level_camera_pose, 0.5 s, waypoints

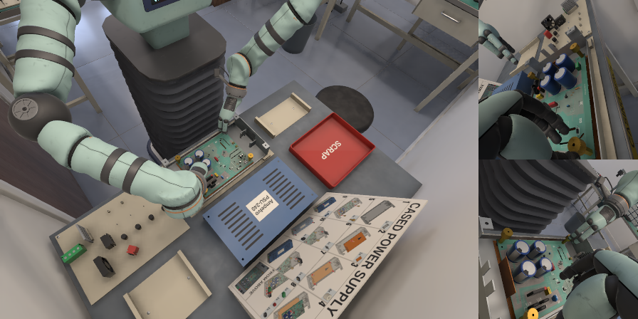R -59 624 260, -1 100 0, 29 0 96, 57, tips 12 -9 104, 13 86 105, 5 37 63. L 8 672 489, -1 100 0, 28 0 96, 20, tips 13 -23 104, 18 -56 105, 4 -55 106. Base. Camera 731, 7 88 48, 100 -8 0
R485656315499600500529500596057t500500500i500500500m500500500 L502668372499600500528500596020t500500500i500500500m500500500 B500500500

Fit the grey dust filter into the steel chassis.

R456656303498600505589499545045t500504501i500492501m500500499 L508646375490599497521505598020
